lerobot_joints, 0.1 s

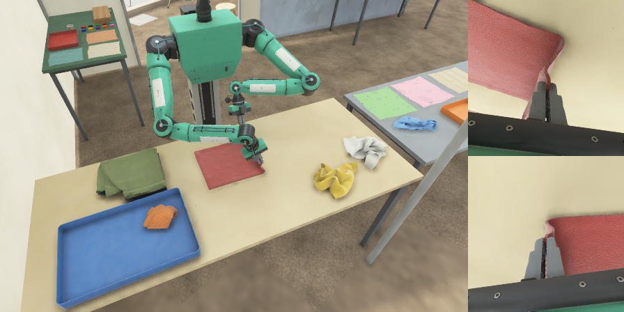R joints 56 12 -67 79 66 -79 58, 612 70 872, -1 36 -93, 0 -93 -36, 4. L joints 63 29 -104 139 27 -100 -60, 364 76 892, 47 -2 -88, -15 98 -11, 3. Torso joints 690. Base. Camera 1454 -362 1870, -66 23 -72, 35 94 -2
{"right_j1.pos": 56.3, "right_j2.pos": 11.7, "right_j3.pos": -67.0, "right_j4.pos": 79.4, "right_j5.pos": 65.8, "right_j6.pos": -78.6, "right_j7.pos": 58.4, "right_grip.pos": 3, "left_j1.pos": 63.2, "left_j2.pos": 29.3, "left_j3.pos": -104.1, "left_j4.pos": 138.8, "left_j5.pos": 27.3, "left_j6.pos": -99.8, "left_j7.pos": -59.9, "left_grip.pos": 2, "t1.pos": 689.7, "forward.pos": 0.0, "left.pos": 0.0, "turn_left.pos": 0.0}

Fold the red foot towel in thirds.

{"right_j1.pos": 54.8, "right_j2.pos": 14.5, "right_j3.pos": -65.5, "right_j4.pos": 81.3, "right_j5.pos": 66.8, "right_j6.pos": -76.9, "right_j7.pos": 56.5, "right_grip.pos": 0, "left_j1.pos": 64.9, "left_j2.pos": 24.2, "left_j3.pos": -106.0, "left_j4.pos": 136.5, "left_j5.pos": 29.0, "left_j6.pos": -101.0, "left_j7.pos": -65.2, "left_grip.pos": 0, "t1.pos": 689.7, "forward.pos": 0.0, "left.pos": 0.1, "turn_left.pos": 0.0}
